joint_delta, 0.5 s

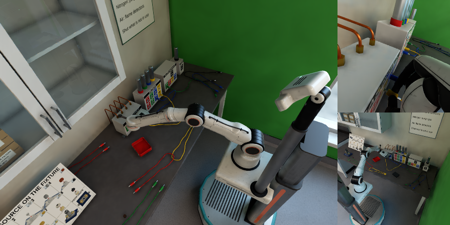R joints -17 57 59 -75 80 111, 848 53 885, 35 -10 -93, 4 -99 12, 0, tips 26 52 154, 26 80 156, 9 64 89, -14 61 79, -31 60 72. Torso joints 508. Base. Camera 72 743 2049, 39 -55 -73, -85 -51 -7

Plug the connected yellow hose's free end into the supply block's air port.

R504507485507499486500t504531481i507471479m500500499r500500500l501500500 B500500500
